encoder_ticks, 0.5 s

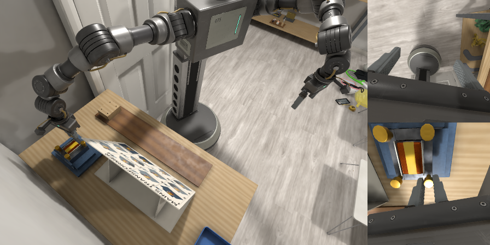R joints 132 62 106 73 41 32 0, 150 -827 98, 0 0 -100, -84 -54 0, 19. L joints 118 -2 -120 63 -75 39 152, 612 70 279, 0 0 -100, 0 -100 0, 110. Torso joints 744. Base. Camera 785 -710 901, -45 36 -82, 54 84 7
3552,2754,3251,2874,2510,2414,2053,19,3392,2023,678,2762,1189,2493,3782,110,744,0,0,2048

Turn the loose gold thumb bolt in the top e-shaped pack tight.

3729,2766,3272,2909,2278,2459,2700,0,3393,2023,679,2763,1189,2492,3782,110,744,0,0,2048
